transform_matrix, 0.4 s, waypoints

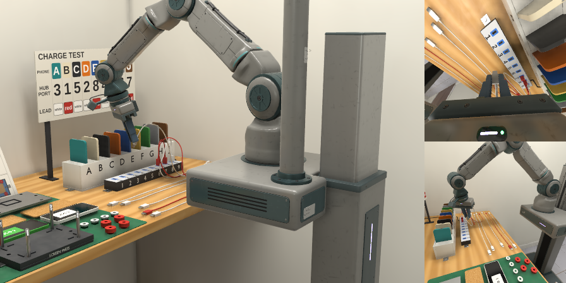R 608 -46 158, -18 -25 -95, 89 -46 -5, 15. Base. Camera -658 1197 503, 59 -78 -20, -79 -61 0
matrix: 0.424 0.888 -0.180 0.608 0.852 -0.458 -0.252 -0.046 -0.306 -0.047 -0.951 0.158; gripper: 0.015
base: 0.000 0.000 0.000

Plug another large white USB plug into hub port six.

matrix: 0.126 0.991 -0.036 0.621 0.806 -0.123 -0.579 -0.112 -0.579 0.044 -0.814 0.118; gripper: 0.000
base: 0.000 0.000 0.001
